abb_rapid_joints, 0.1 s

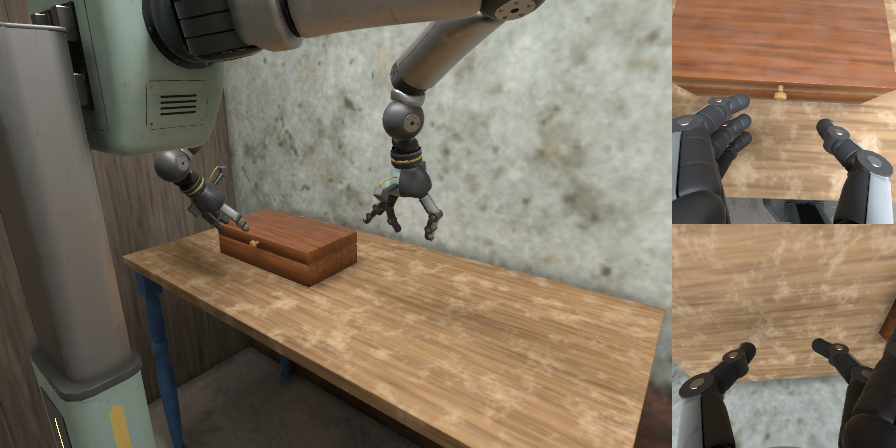R joints 103 62 -124 125 -62 -18 59, 447 -301 223, 21 0 -98, 1 100 0, 59, tips 0 -39 145, 23 102 129, 0 37 147, -23 102 130. L joints 59 49 -115 141 -55 -89 -109, 336 184 165, 64 0 -77, 0 -100 -1, 69, tips 0 44 145, 23 -43 146, 0 -42 147, -23 -43 146. Torso joints 932. Base. Camera -284 -737 520, 71 63 -32, 66 -75 -2
T_ROB_R: MoveAbsJ [103.5,62.1,-123.7,125.4,-62.2,-17.5,59.3], vmax, fine, tool0;
T_ROB_R: g_MoveTo 59.1;
T_ROB_R: Set_thumb [0.0,-39.4,145.1];
T_ROB_R: Set_index [23.0,102.4,129.4];
T_ROB_R: Set_middle [0.0,37.4,146.6];
T_ROB_R: Set_ring [-23.0,101.5,130.2];
T_ROB_L: MoveAbsJ [59.4,48.6,-114.9,141.0,-55.1,-89.4,-109.1], vmax, fine, tool0;
T_ROB_L: g_MoveTo 69.0;
T_ROB_L: Set_thumb [0.0,44.3,144.9];
T_ROB_L: Set_index [23.0,-43.0,146.3];
T_ROB_L: Set_middle [0.0,-42.4,146.5];
T_ROB_L: Set_ring [-23.0,-42.8,146.4];
Set_torso [932.0];
Set_base [0.0,0.0,0.0];

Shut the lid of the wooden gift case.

Stop;
